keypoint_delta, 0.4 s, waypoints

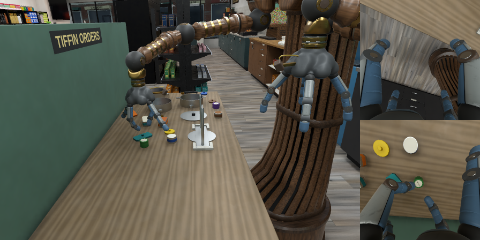R -186 424 1006, 1 100 -1, -65 0 -76, 42, tips 0 -31 179, 143 0 160, 0 31 179, -143 0 160. L 348 259 663, 0 100 0, -91 0 40, 195, tips 0 110 179, 110 0 179, 0 -110 179, -110 0 179. Base. Camera 537, -2 38 93, 100 5 0

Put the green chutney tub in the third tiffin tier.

R495572502508500509493500493t500494500i502500498m500506500r497500497 L500500500 B500500500
